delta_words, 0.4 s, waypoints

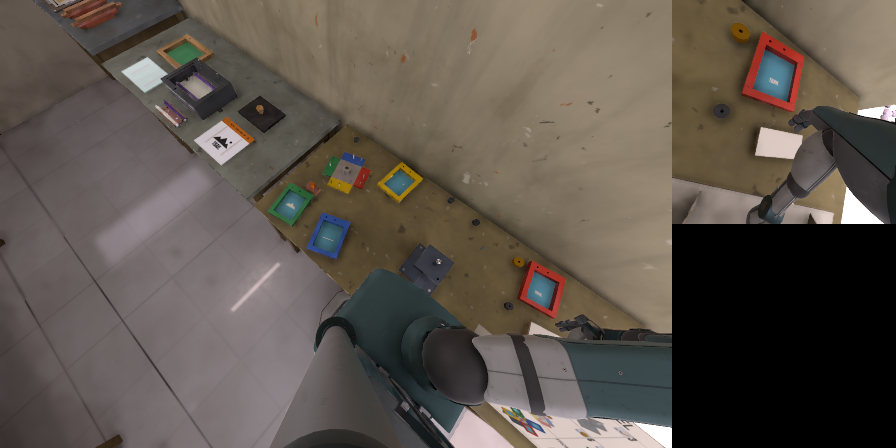R 701 802 -79, -37 88 -31, 78 47 41, 96, tips 15 -24 116, 21 118 117, 4 118 118. Base. Camera 1702, 0 93 36, 100 0 0

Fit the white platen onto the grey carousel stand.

R right 19 down 14 near 2 tipaway 6 cw 23 tipright 11t500500500i500499501m500501500 B500500500
